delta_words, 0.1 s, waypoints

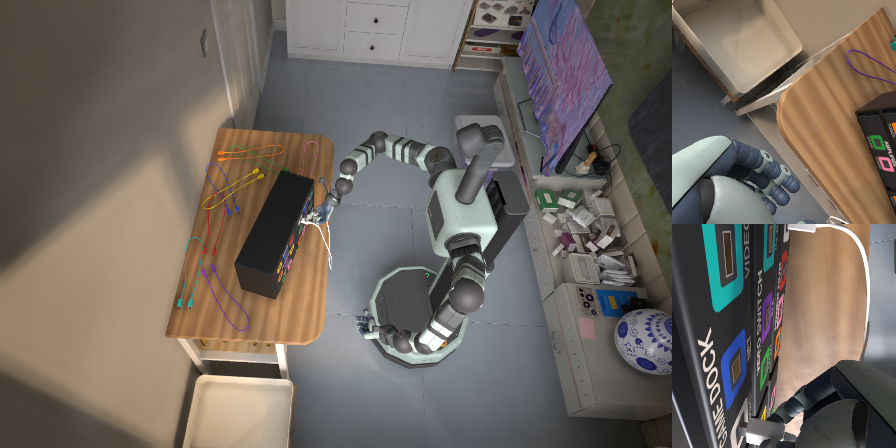R -33 1480 985, -85 7 -53, 16 98 -14, 1, tips 8 29 104, 14 47 106, 6 38 53, -8 36 47. L 169 1439 579, -36 19 91, 40 -86 33, 24, tips 12 -21 104, 18 -58 106, 3 -57 105, -10 -58 102. Base. Camera 1658, 5 83 55, 100 -5 0

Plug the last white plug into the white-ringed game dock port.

R left 6 up 2 away 4 tipnear 1 close 1t505513496i503483493m500500500r500500500 L tipaway 0 close 1t500500500i500501499m500500500r500500500 B500500500
